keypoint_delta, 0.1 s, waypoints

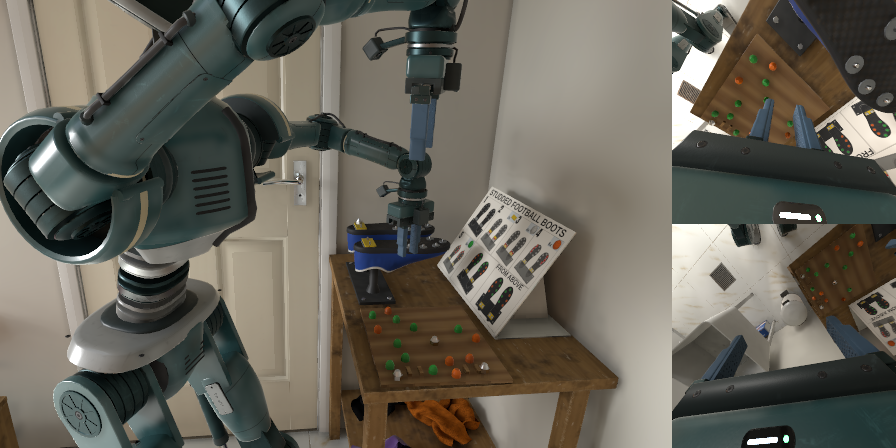R 128 96 656, 0 100 0, 28 0 96, 110. L 183 401 1009, 0 100 0, 82 0 57, 28. Base. Camera 583, 1 32 95, 100 -2 0

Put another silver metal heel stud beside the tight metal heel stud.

R500500500 L510513476497500502502500496 B500500500
